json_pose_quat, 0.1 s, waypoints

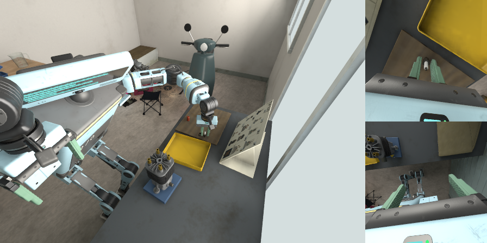R 336 -272 1125, 0 0 -100, 0 -100 0, 110. L 585 307 780, 0 0 -100, -97 -24 0, 23. Base. Camera 677 -371 1484, -24 70 -67, 95 33 0
{"right": {"position": [0.336, -0.272, 1.125], "rotation": [0.000, -1.000, 0.000, 0.000], "gripper": 0.110}, "left": {"position": [0.585, 0.307, 0.780], "rotation": [0.001, -0.789, 0.614, -0.001], "gripper": 0.023}, "base": [0.000, 0.000, 0.000]}

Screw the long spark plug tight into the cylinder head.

{"left": {"rotation": [-0.002, -0.784, 0.620, -0.001], "gripper": 0.013}}
